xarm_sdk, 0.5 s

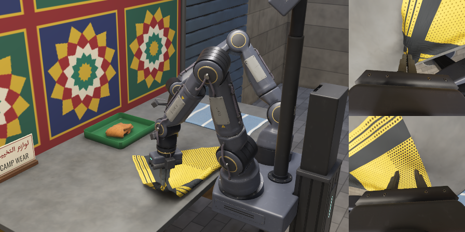R 452 -20 907, -1 0 -100, 45 -89 0, 40. L 305 275 883, 7 0 -100, -50 -87 -3, 3. Base. Camera -469 1388 1714, 51 -77 -39, -83 -55 1
right.set_servo_cartesian([451.8, -19.9, 906.5, -179.8, 0.4, 26.9])
right.set_gripper_position(311)
left.set_servo_cartesian([304.5, 274.7, 883.5, -178.0, -3.3, -30.0])
left.set_gripper_position(22)
base.move(0.0, 0.0, 0.0)

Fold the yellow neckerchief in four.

right.set_servo_cartesian([526.9, 60.9, 901.7, -179.9, -0.1, 44.7])
right.set_gripper_position(346)
left.set_servo_cartesian([304.5, 275.1, 883.3, -178.1, -3.3, -30.0])
left.set_gripper_position(34)
base.move(0.0, 0.1, 0.0)
